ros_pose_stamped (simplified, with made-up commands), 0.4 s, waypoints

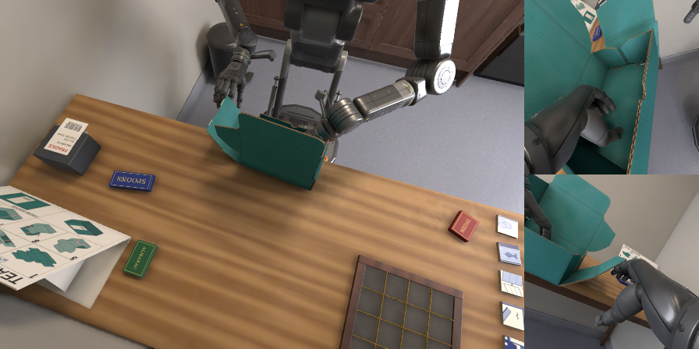R 326 -203 868, 71 8 -70, 71 -10 70, 89, tips 15 -5 124, 21 98 125, 4 99 125, -12 99 121, -27 98 106. L 442 34 837, 0 0 -100, -56 83 0, 35, tips 16 -20 124, 20 -69 125, 4 -71 125, -13 -73 122, -27 -75 109. Base. Camera 852 40 1590, -40 -10 -91, -28 96 1
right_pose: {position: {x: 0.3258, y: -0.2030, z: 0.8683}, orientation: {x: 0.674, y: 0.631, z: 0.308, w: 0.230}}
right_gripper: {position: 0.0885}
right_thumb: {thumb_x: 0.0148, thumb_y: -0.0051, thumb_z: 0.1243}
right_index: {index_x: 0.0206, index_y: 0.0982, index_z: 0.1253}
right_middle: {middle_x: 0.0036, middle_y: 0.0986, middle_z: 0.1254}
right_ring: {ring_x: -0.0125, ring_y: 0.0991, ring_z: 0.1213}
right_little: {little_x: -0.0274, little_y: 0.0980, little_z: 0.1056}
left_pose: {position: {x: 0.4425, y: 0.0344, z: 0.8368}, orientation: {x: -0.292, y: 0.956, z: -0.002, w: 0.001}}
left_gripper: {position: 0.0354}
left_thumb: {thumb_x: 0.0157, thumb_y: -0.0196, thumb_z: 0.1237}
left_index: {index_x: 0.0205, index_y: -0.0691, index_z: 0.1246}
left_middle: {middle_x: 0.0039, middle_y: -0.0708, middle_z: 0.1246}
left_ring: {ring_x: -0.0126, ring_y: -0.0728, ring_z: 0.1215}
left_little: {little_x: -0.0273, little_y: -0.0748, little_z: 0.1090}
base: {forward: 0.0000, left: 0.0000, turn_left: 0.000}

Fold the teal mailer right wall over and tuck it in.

right_pose: {position: {x: 0.3330, y: -0.1414, z: 0.8994}, orientation: {x: 0.705, y: 0.608, z: 0.323, w: 0.174}}
right_gripper: {position: 0.0871}
right_thumb: {thumb_x: 0.0148, thumb_y: -0.0041, thumb_z: 0.1243}
right_index: {index_x: 0.0215, index_y: 0.0973, index_z: 0.1253}
right_middle: {middle_x: 0.0036, middle_y: 0.0982, middle_z: 0.1254}
right_ring: {ring_x: -0.0124, ring_y: 0.0994, ring_z: 0.1211}
right_little: {little_x: -0.0277, little_y: 0.0995, little_z: 0.1047}
left_pose: {position: {x: 0.4395, y: 0.0353, z: 0.8222}, orientation: {x: -0.292, y: 0.956, z: -0.005, w: 0.002}}
left_gripper: {position: 0.0204}
left_thumb: {thumb_x: 0.0156, thumb_y: -0.0266, thumb_z: 0.1237}
left_index: {index_x: 0.0214, index_y: -0.0693, index_z: 0.1245}
left_middle: {middle_x: 0.0039, middle_y: -0.0710, middle_z: 0.1246}
left_ring: {ring_x: -0.0125, ring_y: -0.0724, ring_z: 0.1214}
left_little: {little_x: -0.0275, little_y: -0.0752, little_z: 0.1097}
